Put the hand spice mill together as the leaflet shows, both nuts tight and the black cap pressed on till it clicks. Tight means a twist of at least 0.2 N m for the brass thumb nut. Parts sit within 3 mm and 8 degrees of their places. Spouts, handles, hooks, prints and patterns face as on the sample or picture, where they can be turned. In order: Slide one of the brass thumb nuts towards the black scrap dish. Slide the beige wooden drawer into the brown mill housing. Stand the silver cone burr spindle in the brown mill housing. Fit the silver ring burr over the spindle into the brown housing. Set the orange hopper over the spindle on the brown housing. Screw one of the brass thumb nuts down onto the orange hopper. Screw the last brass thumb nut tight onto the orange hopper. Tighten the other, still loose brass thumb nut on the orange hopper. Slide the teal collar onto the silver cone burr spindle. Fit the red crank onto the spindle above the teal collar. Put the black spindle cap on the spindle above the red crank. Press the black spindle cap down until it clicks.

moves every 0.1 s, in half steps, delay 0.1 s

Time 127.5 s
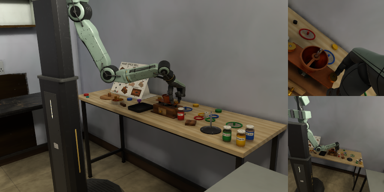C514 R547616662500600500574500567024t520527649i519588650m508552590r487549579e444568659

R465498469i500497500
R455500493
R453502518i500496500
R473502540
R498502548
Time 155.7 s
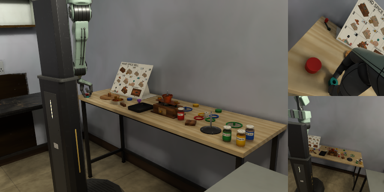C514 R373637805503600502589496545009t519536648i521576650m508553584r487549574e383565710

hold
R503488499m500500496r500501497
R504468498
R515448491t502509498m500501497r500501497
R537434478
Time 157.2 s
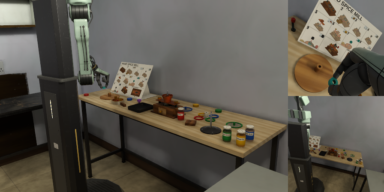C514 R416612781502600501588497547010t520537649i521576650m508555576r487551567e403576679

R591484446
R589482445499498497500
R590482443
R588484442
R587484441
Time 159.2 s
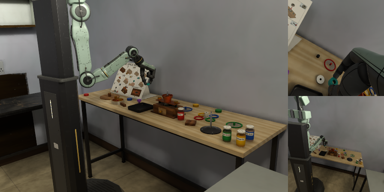C514 R505593711502600503586497551010t520537649i521576650m508555576r487551567e407576669

R574482424
R574484424498500499500
R571488424498498499500
R565502430
R557518439
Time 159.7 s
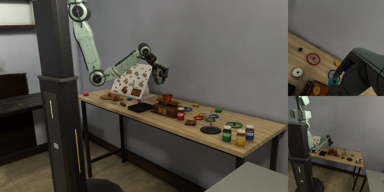C514 R526589690503600502585497553010t520537649i521576650m508555576r487551567e426574668

R539530461
R518536483
R505526496
R499510502
hold
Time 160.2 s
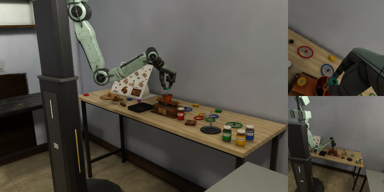C514 R535596680502600502585497553010t520537649i521576650m508555576r487551567e431573666

hold
R500502500
hold
R500504500
R500508500
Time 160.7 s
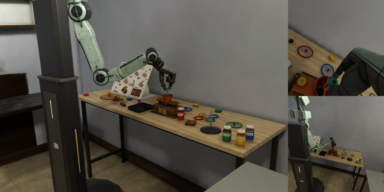C514 R535596680503600502585497553010t520537649i521576650m508555576r487551567e431573666

R500510500
R500512500
R500512500
R500512500
R498510499
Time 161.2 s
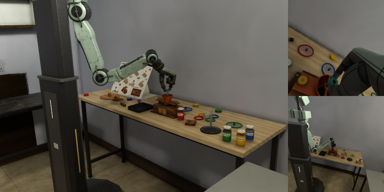C514 R535599680503600502585497553010t520537649i521576650m508555576r487551567e430573666

R498512499
R500514500
R500514500
R500514500
R499512502
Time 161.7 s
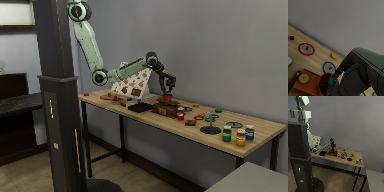C514 R535603680503600502585497553010t520537649i521576650m508555576r487551567e429573666

R499508502
R500506500
hold
hold
hold
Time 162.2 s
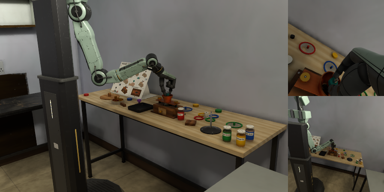C514 R535605680503600502585497553010t520536649i521576650m508555576r487551567e428574666

Rt501504499i501495499
R500498500t500501500i500499500
Rt500499500i500501500
hold
Rt500499500i500501500
Rt500499500i500501500
Rt500496500i499504500
Rt500497500i499503500
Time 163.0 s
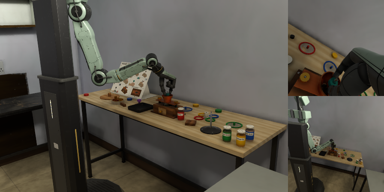C514 R535605680503600502585497553013t519534649i521578650m508555576r487551567e428574666

Rm500498504r500498504
Rm500499504r500497507
Rm500497507r500498509
Rm500499508r500499507
R500486500m500501505r500500505
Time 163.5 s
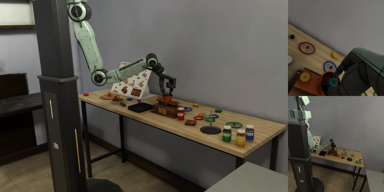C514 R535605680503600502585497553016t519532649i520581650m508552580r487548574e428574666

R500462500m500501505
R492444509500498500500
R475434525498494499500r500500501
R455446545499490497500m499500502
R436476564499486497500
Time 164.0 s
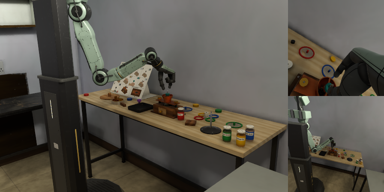C514 R533594683504600501584496554016t519532649i520581650m508552588r487548579e430573667

R427500575499484497500
R424510575499484497500
R424516575499482497500
R427518575498482496500
R427518575498482496500
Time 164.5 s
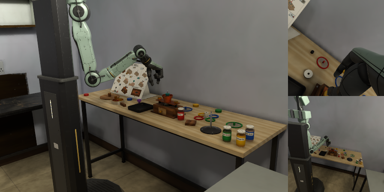C514 R513592702507600501575494566016t519532649i520581650m508552589r487548580e414576669

R427516575500482496500
R426516576500480496500
R425518574500480496500
R427516575500480496500
R427516575499478494500
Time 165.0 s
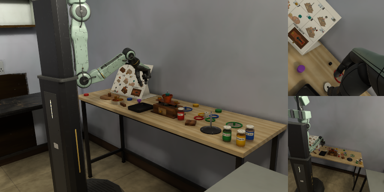C514 R493597723512599500562492578016t519532649i520581650m508552589r487548580e398576666

R427518575499478494500
R425518574499478497500
R426516576499478497500
R427516575500478496500
R427518575500478496500
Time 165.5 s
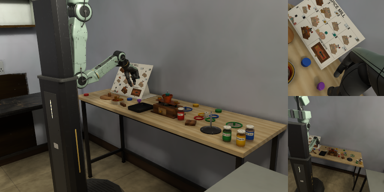C514 R473601744517598500544492590016t519532649i520581650m508552589r487548580e394576659

R427518575499478494500
R426516576499476494500
R426518576499476497500
R427518575499478497500
R427516575499478494500
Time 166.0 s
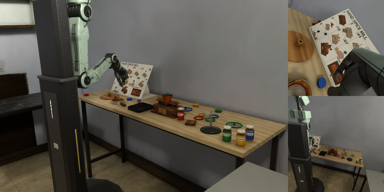C514 R452606764523597502523492597016t519532649i520581650m508552589r487548580e399576659

R426516576499478494500
R428516577499478497500
R428518577499478497500
R427518575499478497500
R427516575499480497500
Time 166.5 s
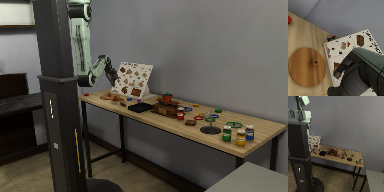C514 R432611785527596505502494600016t519532649i520581650m508552589r487548580e404576670

R426516576498480496500
R426516576499480494500
R428516577499480497500
R429516576499482497500
R429516576499482497500
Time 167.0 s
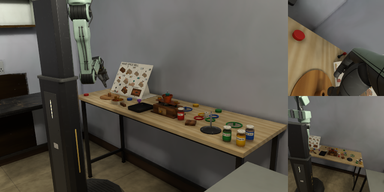C514 R411615806531595509483497598016t519532649i520581650m508552589r487548580e404575687

R429516576499482497500
R428514577499484497500
R429514576499484497500
R434514572501486498500
R443512561500490500500
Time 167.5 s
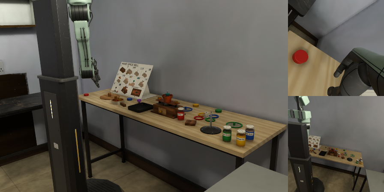C514 R391620827533594512467500595016t519532649i520581650m508552589r487548580e399568708

R457508546500492500500
R475504529
R493500512
hold
hold
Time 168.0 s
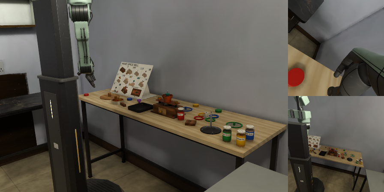C514 R381622837533593513462500592016t519532649i520581650m508552589r487548580e394562719

hold
hold
hold
B507500500
B518500500
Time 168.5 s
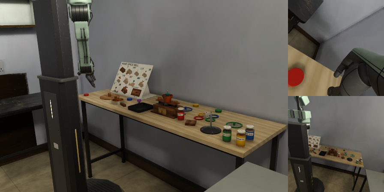C514 R381622837533593514462500592016t519532649i520581650m508552589r487548580e394562719

B530500500
B539500501
B547500501
B552500501
B554500501
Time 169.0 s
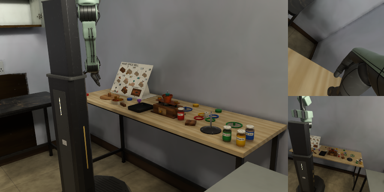C514 R392622851533593514462500592016t519532649i520581650m508552589r487548580e406563732

B553500501
B548500501
B541500500
B532500500
B520500500
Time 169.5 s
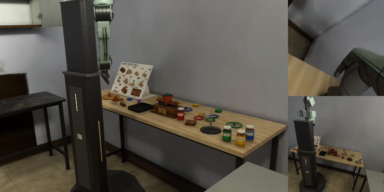C514 R410622872533594514462500592016t519532649i520581650m508552589r487548580e423562753

hold
hold
hold
hold
hold
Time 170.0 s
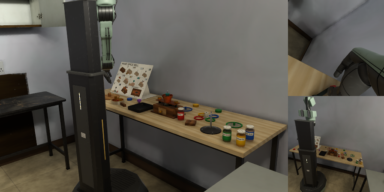C514 R412622875533593514461500592016t519532649i520581650m508552589r487548580e427562757

hold
hold
hold
R514498511
R532500528
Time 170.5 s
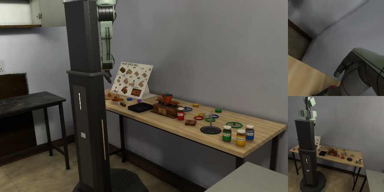C514 R413622875533593514462500592016t519532649i520581650m508552589r487548580e427562757

R548500540
R553500543
R546498536
R532498525
R518498513
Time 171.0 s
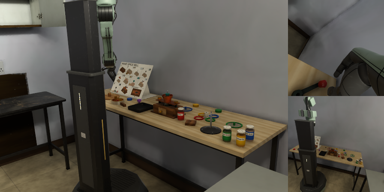C514 R424622885533593513462500592016t519532649i520581650m508552589r487548580e430557766

hold
hold
hold
R490518494
R482538487
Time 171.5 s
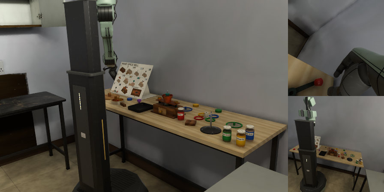C514 R426622887533593514462500592016t519532649i520581650m508552589r487548580e431556767

R486546489
R493544496501502498500
R497536498
R498524499
R500512500
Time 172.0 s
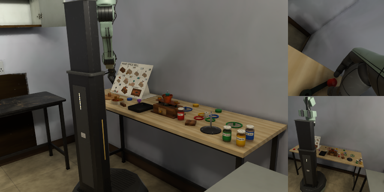C514 R424634885534593514462500593016t519532649i520581650m508552589r487548580e430556768

hold
hold
R501500498
Rt500502500i500497500
Rt500505500i501494500
Rt500505500i501493500
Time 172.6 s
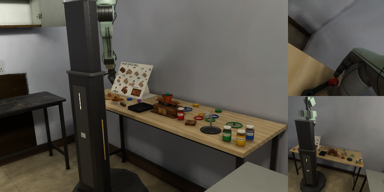C514 R424635884534593514462500593015t519532649i520580650m508552589r487548580e430555768

Rt500505500i501493500
Rt500505500i501494500
Rt500504499i500495499
Rt501513496i502486495m500500497r500500497
Rt502522492i503478491m501500496r500500496
Rt503525491i505476490
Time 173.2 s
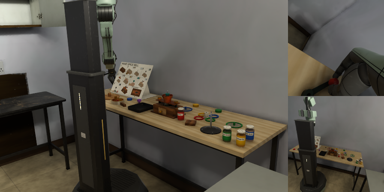C514 R424635884534593514462500593007t519537649i521573651m507552589r487548579e430555768

Rt503526491i505475490m500500496r500500497
Rm500500496r500500497
Rm500500496r500500497
Rm500500496r500501497
Rt507524492m500500496r500501497
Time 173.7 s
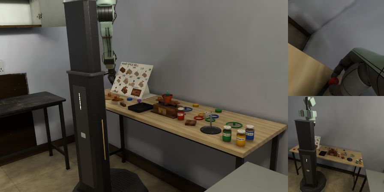C514 R424634885534593514462500593004t517539648i526572650m508552582r487549573e430555768

hold
R500502500t508524492m500501497r500501497
hold
hold
R500480500t508525491m500501499r500501498
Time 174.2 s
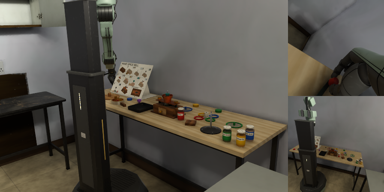C514 R424634885534593514462500593005t518539648i526572650m508553577r487550569e430555768

R501456498500502500500
R502426501500506500500t508525491
R503404499500506500500
R504392498500508500500t508525492r500501500
R505390496500510500500
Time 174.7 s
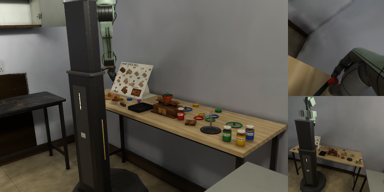C514 R424620884534593513465499594006t519539648i526572650m508554576r487551567e430558765

R508390495498510499500t508525491
R511390493498510499500
R514390490498510499500
R517390487498510499500
R523392482500510500500
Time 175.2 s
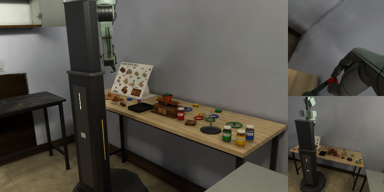C514 R426590882535593510474499596006t523538649i526572650m508554576r487552567e429557766

R529396476500512500500
R538402470498512499500
R547410463498512499500
R560426450497512501500
R572444442497512501500
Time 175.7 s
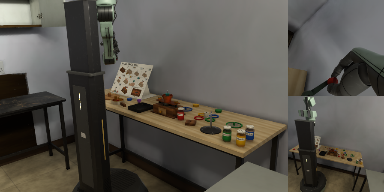C514 R435563874535593507483499599006t523538649i526572650m508554576r487552567e431555769

R579470434498512499500
R584492430498514499500
R584500430498514499500
R583504429498514499500t506526491
R583504429498514499500
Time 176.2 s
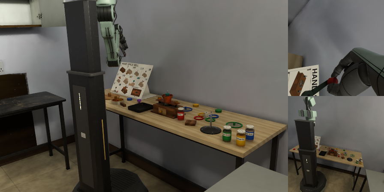C514 R456555856535594503495499600006t523538649i526572650m508554576r487552567e439560762

R585504429497514498500
R585504429498514499500
R584506428498514499500
R581506424498514499500
R578504422498514499500
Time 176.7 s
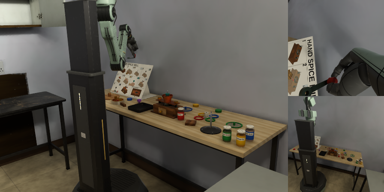C514 R479556836536593498507499600006t525538649i526572650m508554576r487552567e448566751

R575504419498514499500
R573504418498514499500
R570504416498514499500
R566504414498514499500
R561504411498512499500
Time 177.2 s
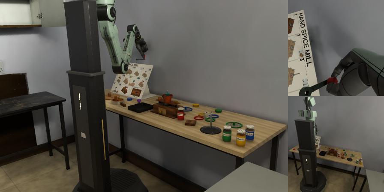C514 R500558813535593494520499598006t525538649i526572650m508554576r487552567e453570738

R558504409498512499500
R556504408498514499500
R553506406497514501500
R549504403497514501500
R547504404498514499500
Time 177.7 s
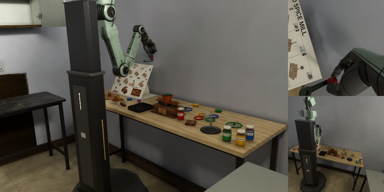C514 R516559787534594489532499595006t525538649i526572650m508554576r487552567e456573726

R543504402498514499500
R540504400498512499500
R536504398498512499500
R535504397498514499500
R534504398498512499500
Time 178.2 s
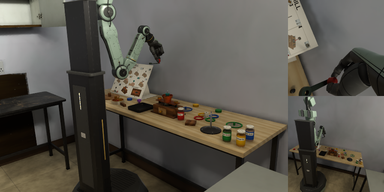C514 R527560759533593485543499590006t525538649i526572650m508554576r487552567e455574715

R534506398497512501500
R535504397499512502500
R536504398499512502500
R536504398497512501500
R535506399498512499500
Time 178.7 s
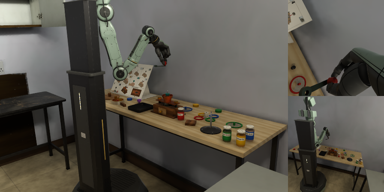C514 R537561730530594482553499585006t525538649i526572650m508554576r487552567e456575708

R534512398498510499500
R531516406498510499500
R519512444
R506504483497502501500
hold
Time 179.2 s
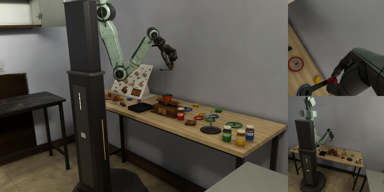C514 R545565705529594480560499580006t525538649i526572650m508554576r487552567e459574702

Rt502526491
hold
hold
R514526464500504500500
R523554430500508500500
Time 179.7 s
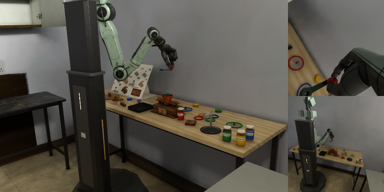C514 R545565705529593479560500580006t524538649i526572650m508554576r487552567e459574702

R522574428500510500500
R519586444498510499500
R513590465498508499500
R505584482498506499500
R501568491
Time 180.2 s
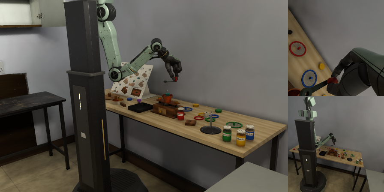C514 R550585690526594477566500575006t524538649i526572650m508554576r487552567e450575701

R499548497
R500524500
hold
hold
R500500500500502500500
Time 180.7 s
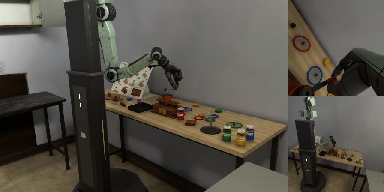C514 R550596689526593476567500574006t524538649i526572650m508554576r487552567e445576703

R500500500
hold
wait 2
R500498500
hold
R500498500
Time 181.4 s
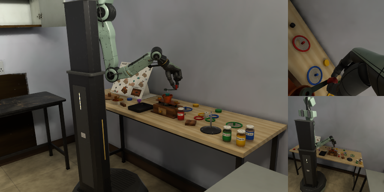C514 R550596689526593476568500574006t524538649i526572650m508554576r487552567e445576703

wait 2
R504494490497500498500
R508488479495500497500
R508486477495500497500
R506490480495500497500
R505494489
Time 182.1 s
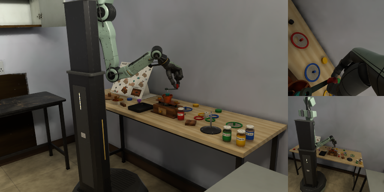C514 R552594685528592473568501574006t524538649i526572650m508554576r487552567e447576702

hold
hold
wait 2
R500502500
R500506500
R499508502
